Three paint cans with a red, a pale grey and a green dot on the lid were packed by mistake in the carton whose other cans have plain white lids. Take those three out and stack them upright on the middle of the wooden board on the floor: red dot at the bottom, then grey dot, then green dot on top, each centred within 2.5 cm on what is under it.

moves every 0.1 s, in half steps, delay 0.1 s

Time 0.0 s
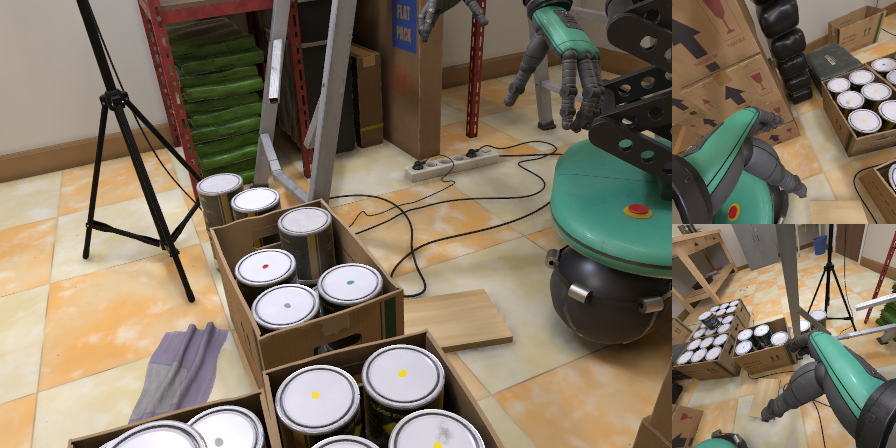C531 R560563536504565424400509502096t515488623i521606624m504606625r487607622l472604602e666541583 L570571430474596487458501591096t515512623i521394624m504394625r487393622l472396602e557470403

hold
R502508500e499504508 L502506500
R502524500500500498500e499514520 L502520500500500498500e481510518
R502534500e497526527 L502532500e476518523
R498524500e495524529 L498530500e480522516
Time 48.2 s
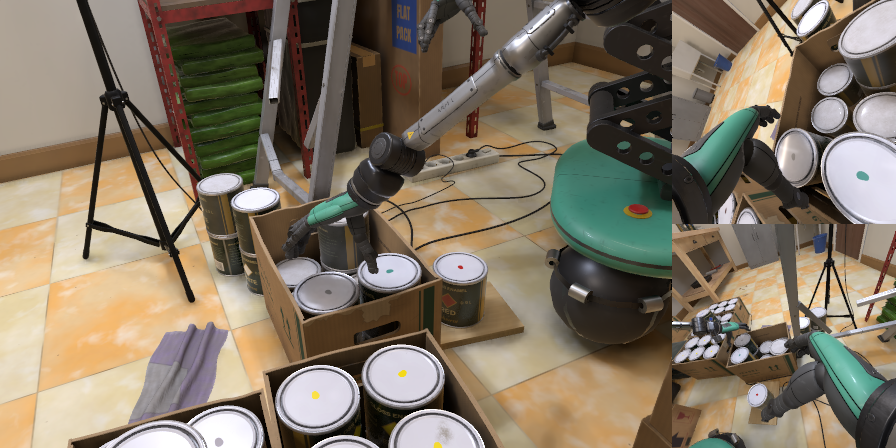C531 R560568536504565424400509502096t515488623i521606624m504606625r487607622l472604602e665544590 L493632430491598482588500453096t515522617i521384618m504383619r488383616l472386595e573523404

hold
hold
L498510500500504500500t500502499i500498499m500499499r500498499l500499499
L496520499500508500500
L496526499500510500500
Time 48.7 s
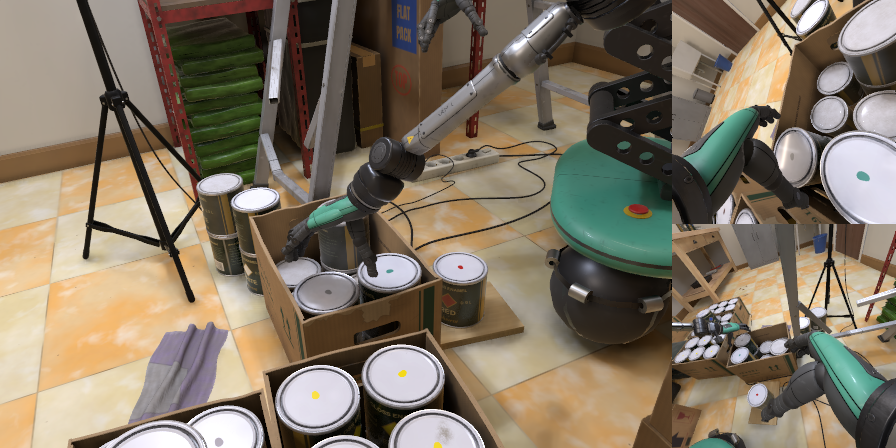C531 R560568536504565424400509502096t515488623i521606624m504606625r487607622l472604602e665544590 L493633430490598482588500453096t515523617i521384618m504383619r488382615l472386595e573525405

L496526501500508500500m500499500
L498526500500506500500
L500530500
L500532498
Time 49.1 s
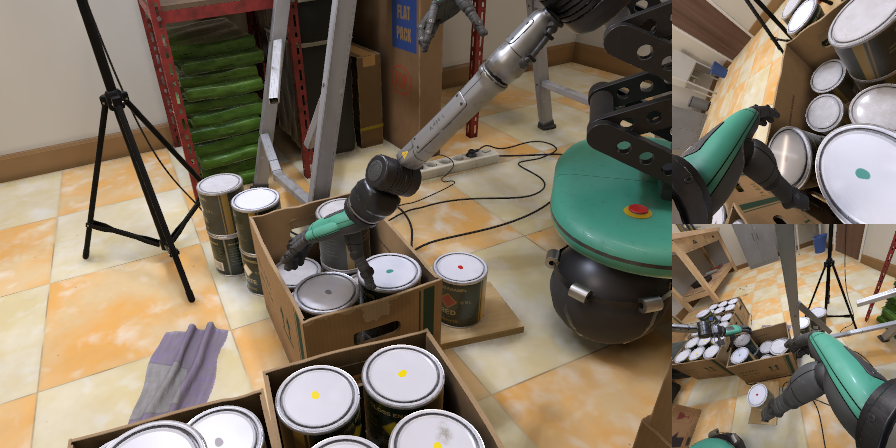C531 R560568536504565424400509502096t515488623i521606624m504606625r487607622l472604602e665544590 L492639430489598483585500447096t515524616i521382617m504381618r488381615l472385594e569526411

L500530500
L502530500
L500526500
hold
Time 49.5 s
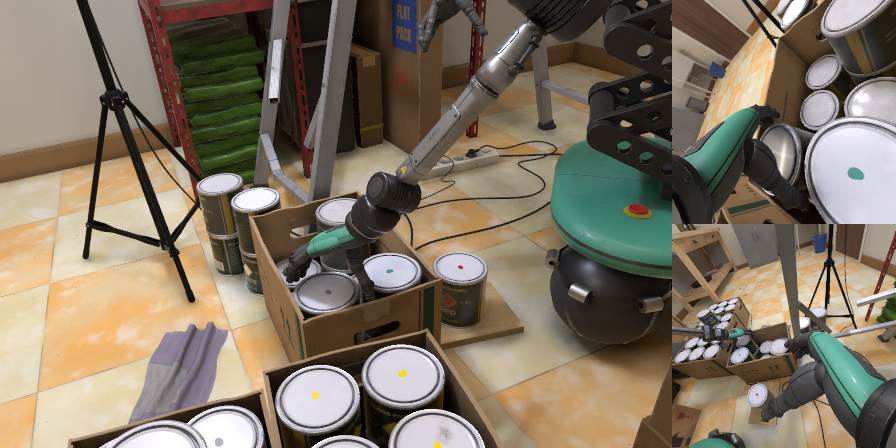C531 R560568536504565424400509502096t515488623i521606624m504606625r487607622l472604602e665544590 L492645429489598483585500447096t515524616i521382617m504381618r488381615l472385594e567531418

L498502500
hold
hold
L499500494500498500500t500499501i500503502m500503502r500503502l500502502
L498500486498496500500t500496502m500501500
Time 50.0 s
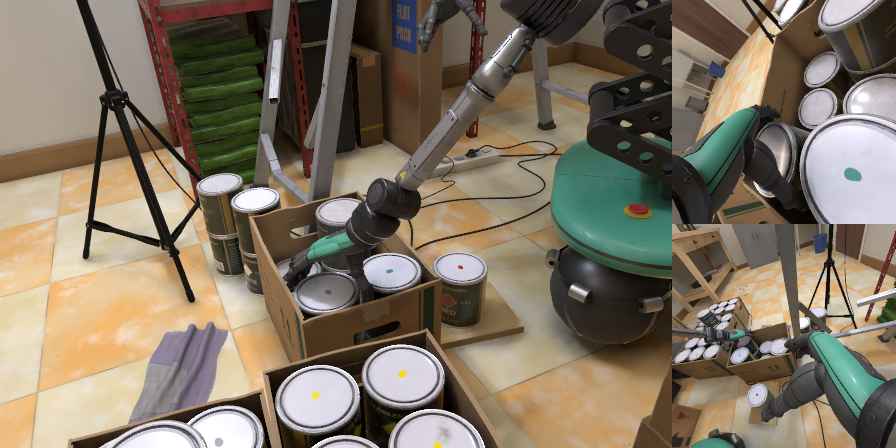C531 R560568536504565424400509502096t515488623i521606624m504606625r487607622l472604602e665544590 L492647430489598483585500447096t515524616i521382617m504381618r488381615l472385594e566532421

L495500483498494500500t500488505i500507503m500504501
L495502485t500498501i500502500m500501500
L496500489500496500500t500494501i500504501m500503501
Lt500489503i499508503m500504501r497505503l500506504
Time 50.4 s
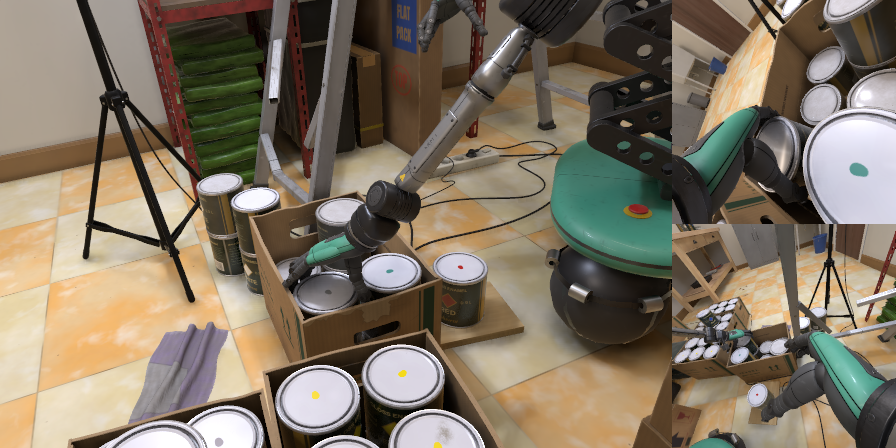C531 R560568536504565424400509502096t515488623i521606624m504606625r487607622l472604602e665544590 L491647427489598482586500449096t515517620i521388620m504385619r490385617l472387596e566533423

Lt500485504i499510504m500505502
Lt500509497i500496499m500498500r497498499l500499499
R500500500 Lt500510496i500494497m500501502r498503502l500502502
L499500494m500502503r498500500l500505504
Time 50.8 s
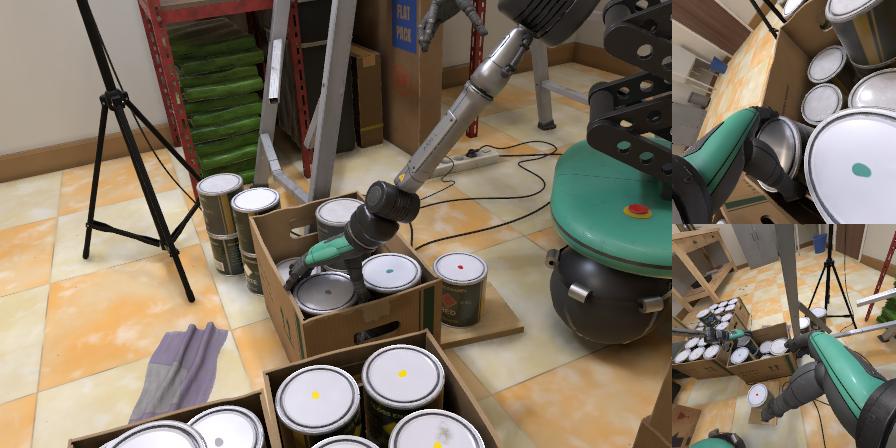C531 R560568536504565424400509502096t515488623i521606624m504606625r487607622l472604602e665544590 L491647427489598482587500450096t515512621i521389621m504388621r489389619l472391599e565533423

Lt500504499r498499500l500505503
Lm500504503l500506504
Lt499502499i500498499m500506502l500506504
Lm500506502
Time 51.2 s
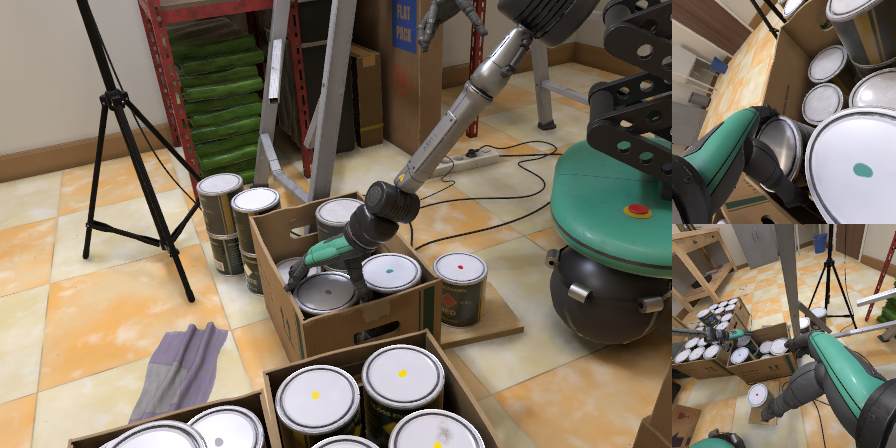C531 R560568536504565424400509502096t515488623i521606624m504606625r487607622l472604602e665544590 L490647427489598482587500450096t516520619i521384618m504390624r490390620l472393601e565533423

Lt499492503i500502501m500503500r498499500l500501501
Lt500475506i499511504m500507500r498501501
Lt501460506i499519506m500512501r498504501
Lt501461503i499518505m500515502r498506502
